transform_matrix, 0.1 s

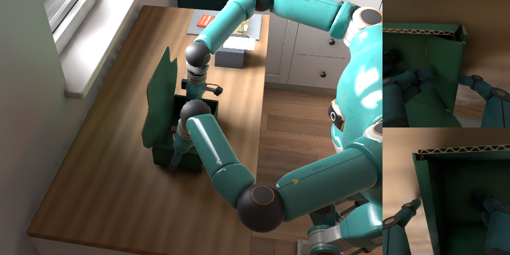R 570 -86 19, 4 0 -100, 6 100 0, 100, tips 0 -59 146, 12 58 147, -12 59 147. L 589 117 46, 28 -24 -93, 12 97 -21, 39, tips 0 28 129, 12 -29 131, -12 -27 131. Base. Camera 402 896 951, 13 -70 -71, -99 -17 -1
right matrix: -0.997 0.059 0.044 0.570 0.059 0.998 -0.001 -0.086 -0.044 0.002 -0.999 0.019; gripper: 0.100; thumb: 0.000 -0.059 0.146; index: 0.012 0.058 0.147; middle: -0.012 0.059 0.147
left matrix: -0.952 0.120 0.281 0.589 0.052 0.970 -0.239 0.117 -0.301 -0.213 -0.930 0.046; gripper: 0.039; thumb: 0.000 0.028 0.129; index: 0.012 -0.029 0.131; middle: -0.012 -0.027 0.131
base: 0.000 0.000 0.000

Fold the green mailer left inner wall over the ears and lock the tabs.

right matrix: -0.997 0.066 0.041 0.569 0.063 0.996 -0.060 -0.087 -0.045 -0.057 -0.997 0.003; gripper: 0.102; index: 0.012 0.061 0.148; middle: -0.012 0.058 0.147
left matrix: -0.951 0.113 0.289 0.590 0.047 0.973 -0.227 0.119 -0.307 -0.202 -0.930 0.042; gripper: 0.033; thumb: 0.000 0.023 0.129; index: 0.012 -0.028 0.130; middle: -0.012 -0.021 0.130
